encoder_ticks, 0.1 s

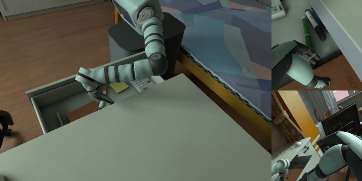R joints 29 128 18 144 165 16 33, 473 -62 951, -1 97 -25, 100 3 6, 81, tips 13 -10 103, 18 89 104, 3 90 105. L joints 77 85 -57 97 123 -133 -83, 557 484 645, 36 54 -76, 91 -1 42, 43, tips 12 -12 105, 18 -67 105, 3 -67 105. Torso joints 17. Camera 751 922 1377, -41 -52 -75, -84 54 8
2383,3504,2255,3690,3920,2230,2418,81,13,-10,103,18,89,104,3,90,105,2928,3018,1403,3147,3447,535,1100,43,12,-12,105,18,-67,105,3,-67,105,17

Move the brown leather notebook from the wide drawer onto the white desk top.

2383,3504,2256,3690,3920,2229,2418,81,13,-10,103,18,89,104,3,90,105,2977,2961,1370,3056,3484,469,1103,43,12,-12,105,18,-68,105,4,-67,105,17
